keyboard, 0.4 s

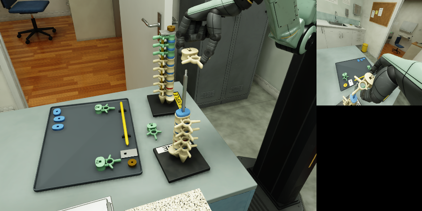R 93 299 629, -24 94 -25, -78 -3 62, 34, tips 20 19 149, 19 91 150, 8 54 76, -14 52 67. Base. Camera 686, 0 60 80, 100 0 0

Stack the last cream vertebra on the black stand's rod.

> a8 f4 s33 x15
